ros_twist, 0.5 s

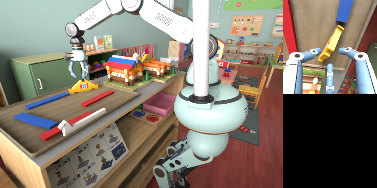R 583 222 922, -1 0 -100, 94 -34 -1, 53, tips 0 -35 146, 30 17 147, -30 18 147. Base. Camera -218 783 1197, 51 -76 -40, -83 -56 1

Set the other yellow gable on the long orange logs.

twist: {linear: {x: 0.001, y: 0.001, z: -0.016}, angular: {x: 0.00, y: 0.00, z: 0.00}}
gripper: {position: 0.053}
thumb: {thumb_x: 0.000, thumb_y: 0.000, thumb_z: 0.000}
index: {index_x: 0.000, index_y: 0.000, index_z: 0.000}
middle: {middle_x: 0.000, middle_y: 0.000, middle_z: 0.000}
cmd_vel: {linear: {x: 0.000, y: 0.000}, angular: {z: 0.000}}
